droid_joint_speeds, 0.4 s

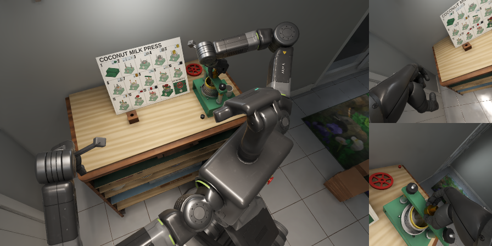R joints 139 50 -126 116 96 -112 147, 384 -334 204, 3 0 -100, -8 -100 0, 21, tips 16 29 124, 24 63 125, 5 66 125, -10 43 56, -22 42 51. L joints 116 80 -68 112 97 -96 24, 373 369 320, -1 0 -100, -98 18 1, 21, tips 17 -22 107, 17 -72 108, 6 -43 74, -10 -40 66, -22 -39 60. Torso joints 295. Base. Camera -56 354 977, 37 -41 -83, -73 -69 1

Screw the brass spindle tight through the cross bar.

[0.05, 0.14, 0.06, 0.20, -0.19, 0.07, -0.47, 0.75, 0.002, -0.070, 0.023, 0.005, 0.034, 0.013, 0.000, 0.042, 0.016, 0.000, 0.000, 0.000, 0.000, 0.000, 0.000, 0.00, 0.00, 0.00, 0.00, 0.00, 0.00, 0.00, 0.78, 0.000, 0.000, 0.000, 0.000, 0.000, 0.000, 0.000, 0.000, 0.000, 0.000, 0.000, 0.000, 0.000, 0.000, 0.000, 0.000, 0.000, 0.000, 0.000]
